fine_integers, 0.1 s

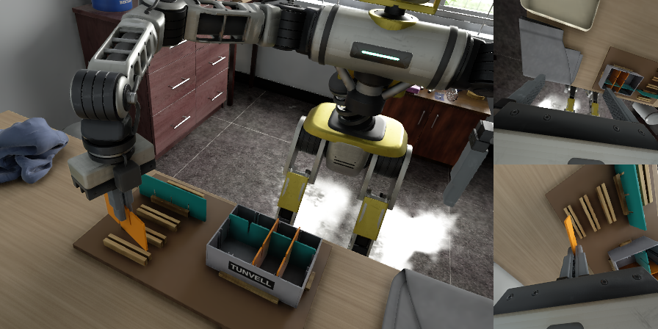R 556 -314 891, 0 0 -100, -94 33 0, 2. L 509 176 1080, 0 0 -100, 0 -100 0, 110. Base. Camera 858 -4 1311, -75 -26 -61, -39 92 9
55649,-31372,89079,-18135,25603,-34,191,50947,17616,107998,31413,14,-1,11000,0,0,0

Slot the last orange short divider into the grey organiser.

53327,-27802,90097,-14686,27729,-38,0,50950,17616,107997,31413,13,4,11000,0,-1,1
